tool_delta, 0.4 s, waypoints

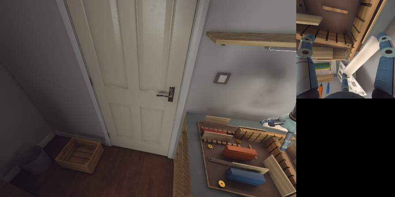R 714 535 394, 26 95 14, 50 -26 82, 142, tips 0 -88 144, 79 42 143, -78 41 143. Base. Camera 1573, 0 60 80, 100 0 0

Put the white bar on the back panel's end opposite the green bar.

R448493501503494450500t500499500i487498505m513499505 B500500500
